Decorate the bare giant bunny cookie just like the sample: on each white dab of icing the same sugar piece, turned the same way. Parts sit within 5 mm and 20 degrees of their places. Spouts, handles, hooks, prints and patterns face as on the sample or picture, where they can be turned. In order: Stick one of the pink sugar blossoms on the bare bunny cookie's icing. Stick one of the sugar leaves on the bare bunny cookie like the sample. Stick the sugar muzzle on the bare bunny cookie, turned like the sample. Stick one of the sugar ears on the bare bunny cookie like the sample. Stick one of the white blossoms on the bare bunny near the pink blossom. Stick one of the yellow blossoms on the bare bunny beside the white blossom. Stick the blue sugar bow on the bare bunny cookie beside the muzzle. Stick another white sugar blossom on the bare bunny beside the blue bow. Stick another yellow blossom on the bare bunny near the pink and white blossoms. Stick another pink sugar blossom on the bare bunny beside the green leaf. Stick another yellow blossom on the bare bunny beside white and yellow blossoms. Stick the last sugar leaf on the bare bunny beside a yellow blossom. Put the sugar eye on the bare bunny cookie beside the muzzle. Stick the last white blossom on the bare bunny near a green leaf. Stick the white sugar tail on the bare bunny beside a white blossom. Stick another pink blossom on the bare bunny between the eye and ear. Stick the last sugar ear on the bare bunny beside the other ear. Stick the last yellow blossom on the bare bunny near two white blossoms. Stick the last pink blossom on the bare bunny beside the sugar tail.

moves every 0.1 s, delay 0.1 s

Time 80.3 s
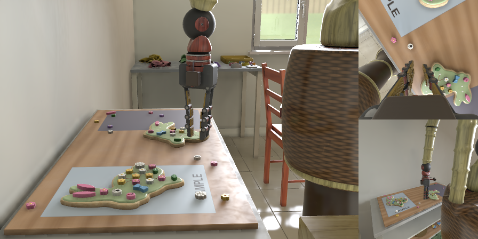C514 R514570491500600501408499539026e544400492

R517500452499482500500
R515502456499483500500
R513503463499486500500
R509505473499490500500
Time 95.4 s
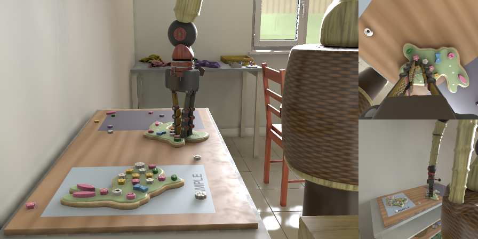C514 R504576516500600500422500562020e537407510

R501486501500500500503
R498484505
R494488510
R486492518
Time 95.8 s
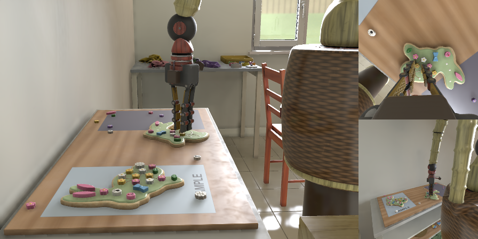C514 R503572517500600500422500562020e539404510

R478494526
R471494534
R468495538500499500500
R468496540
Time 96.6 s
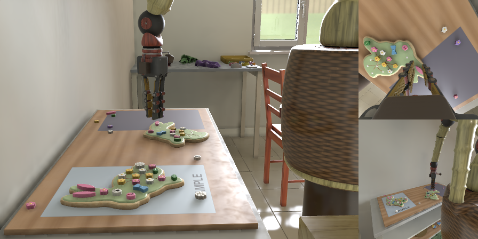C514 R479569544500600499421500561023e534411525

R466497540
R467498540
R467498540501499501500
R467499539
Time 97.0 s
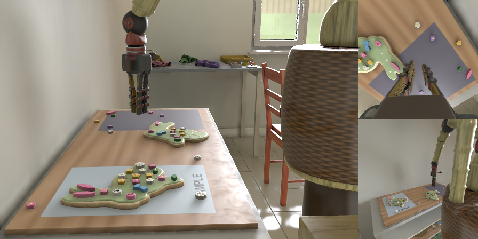C514 R465569560500600499420501561023e529419533

R467499539
R467499539500499500500
R468500538
R471502535
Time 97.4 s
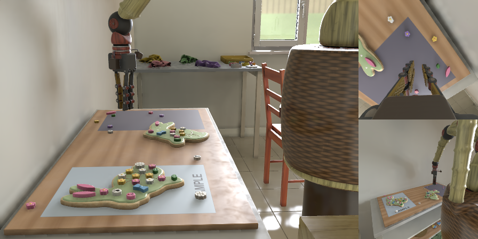C514 R450569576501600499419501559023e524430541

R475503530
R483504521501499502500
R490505513
R496504505501500501500
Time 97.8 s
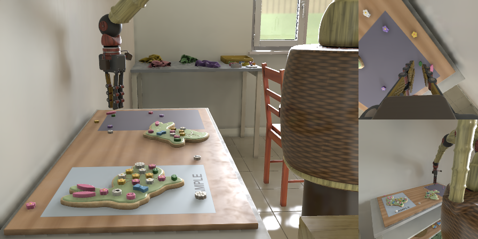C514 R441571587501600499419501559023e521444547

hold
hold
hold
hold
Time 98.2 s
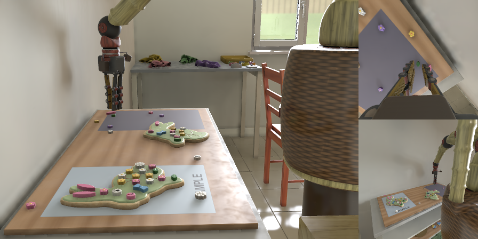C514 R440573588500600500419500559023e520447547

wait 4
R502497499
hold
hold
hold
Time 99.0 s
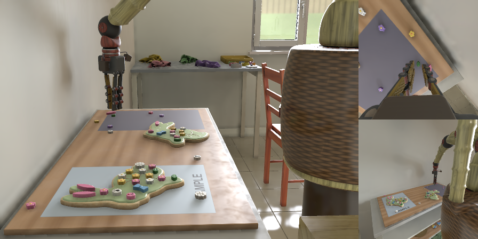C514 R440573588500600500419500559023e520446547

R500504499500502500500
R500508500500504500500
R500511500500504500500
R501509500500502500486
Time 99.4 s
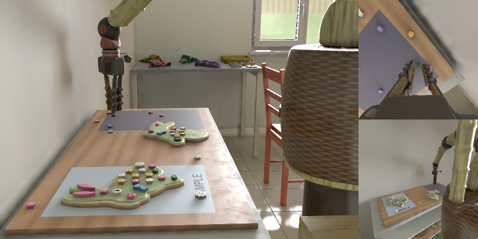C514 R440574588500600500420500560023e520448547

R501508499
R501505499
hold
R502499500
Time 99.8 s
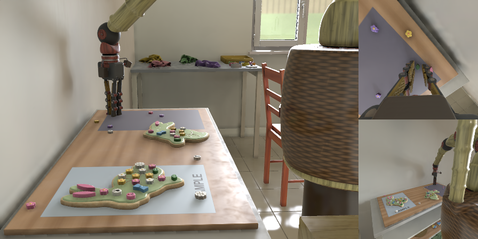C514 R439579588500600500422500562020e519452547

hold
hold
hold
R501489499
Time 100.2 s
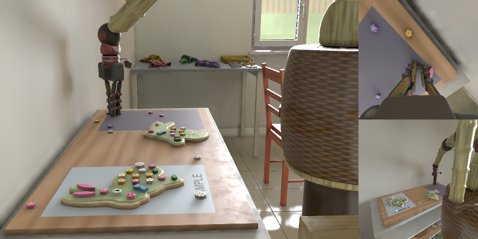C514 R440579588500600500422500562010e519452548

R501481499500501501500
R504478495500502501500
R511484490500504500500
R519488481500506500500
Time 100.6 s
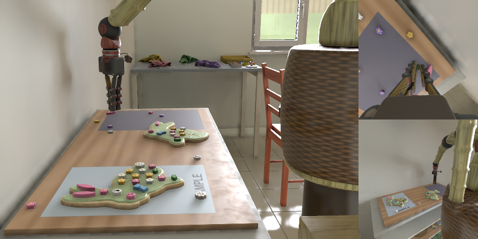C514 R440573587499600500423500564010e520447547

R526490473500509500500
R533492465500512499500
R538494460499514499500
R539496458499514500500
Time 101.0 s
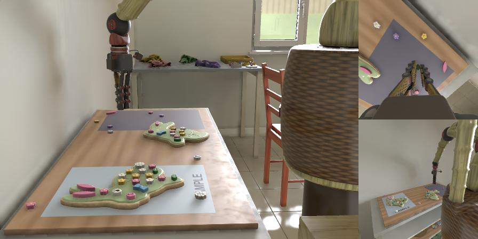C514 R451570575500600501433499574010e524433542

R539497458499514500500
R539497459499514499500
R539498459499515499500
R539498459499515499500
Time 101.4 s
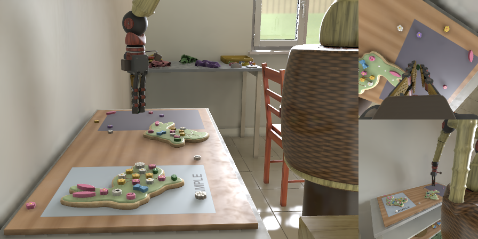C514 R465569560499600500447499585010e529419534

R540498458499514499500
R540498459500514500500
R540499459500514500500
R539499460499515499500
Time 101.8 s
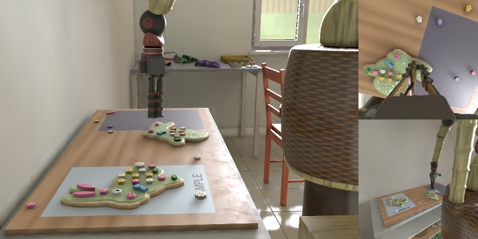C514 R481569543499600501465499594010e535410525

R539499460499515499500
R539499460499514500500
R539500460499514500500
R536500463499513499500
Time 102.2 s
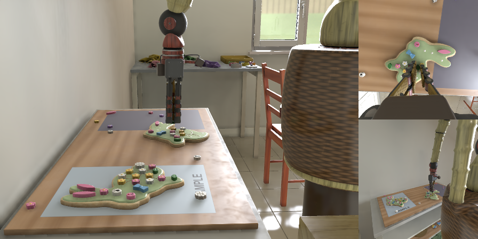C514 R499569524499600501488499599010e540404516

R531500468499511499500
R522501478499508500500
R513502487499505500500
R507501495
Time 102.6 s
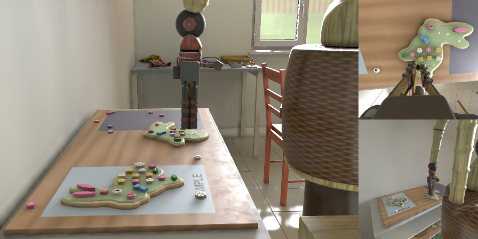C514 R509570513499600501502499600010e543401508

hold
R501498500499500500500
hold
hold
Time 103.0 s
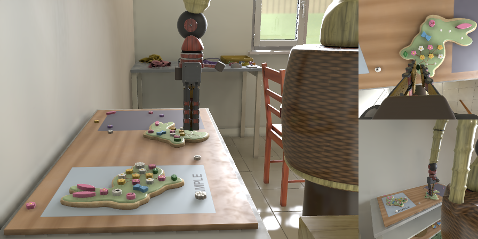C514 R510570512500600500504500600010e543401508

hold
R501499501
hold
R501500502
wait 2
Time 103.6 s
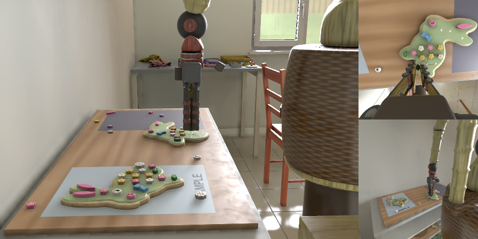C514 R510571512500600500504500600010e543401508

hold
R501503501500498500500
R501507502500497500500
R502510502
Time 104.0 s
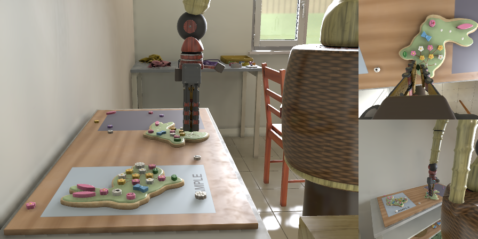C514 R510571512500600500503500600010e542402508

R501508502
R501507501
R501504500500499500505
R502502500
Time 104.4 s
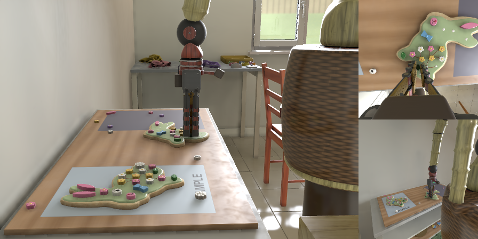C514 R510576513500600500501500600011e540405509

hold
hold
hold
hold
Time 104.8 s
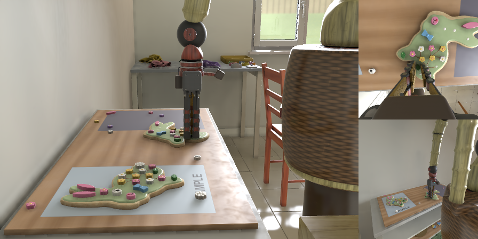C514 R510576512500600500500500600016e539406509

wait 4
R501498500
hold
hold
hold
R502491501
R502486500500500501513
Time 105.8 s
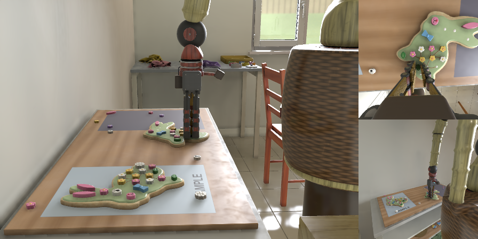C514 R510576512500600500500500600016e540406509

R501485496500501501500
R502489489
R502491479500502500500
R503494469500503499500
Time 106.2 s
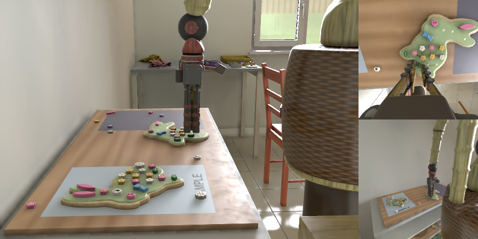C514 R510571510499600500501500600016e542402507

R503495461500504500500
R503496456500504500500
R504498453499504500500
R504499454499504500500
